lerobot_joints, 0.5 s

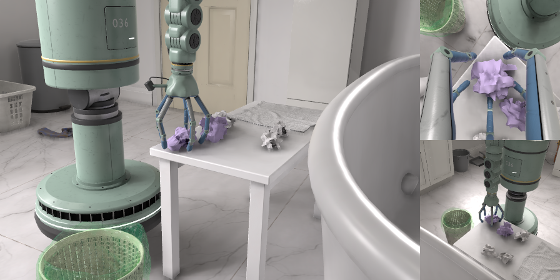R joints 35 30 -34 24 128 1 -172, 337 1 472, -4 0 -100, 23 97 -1, 104, tips 0 -58 192, 55 -18 192, 34 47 191, -34 47 192, -55 -18 192. Torso joints 64. Camera 985 -906 856, -49 81 -32, 85 52 1
{"j1.pos": 35.3, "j2.pos": 29.7, "j3.pos": -33.8, "j4.pos": 23.5, "j5.pos": 127.6, "j6.pos": 0.9, "j7.pos": -172.4, "grip.pos": 57, "thumb_x.pos": 0.0, "thumb_y.pos": -58.4, "thumb_z.pos": 191.7, "index_x.pos": 55.0, "index_y.pos": -17.9, "index_z.pos": 191.8, "middle_x.pos": 34.3, "middle_y.pos": 47.2, "middle_z.pos": 191.5, "ring_x.pos": -33.9, "ring_y.pos": 46.7, "ring_z.pos": 191.5, "little_x.pos": -55.1, "little_y.pos": -17.9, "little_z.pos": 191.5, "t1.pos": 64.4}

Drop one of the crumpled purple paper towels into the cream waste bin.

{"j1.pos": 38.2, "j2.pos": 30.1, "j3.pos": -35.2, "j4.pos": 23.1, "j5.pos": 127.7, "j6.pos": 0.4, "j7.pos": -172.5, "grip.pos": 32, "thumb_x.pos": 0.0, "thumb_y.pos": -37.0, "thumb_z.pos": 191.7, "index_x.pos": 31.9, "index_y.pos": -10.3, "index_z.pos": 191.9, "middle_x.pos": 20.0, "middle_y.pos": 27.2, "middle_z.pos": 191.6, "ring_x.pos": -19.7, "ring_y.pos": 26.7, "ring_z.pos": 191.6, "little_x.pos": -32.0, "little_y.pos": -10.3, "little_z.pos": 191.6, "t1.pos": 64.5}
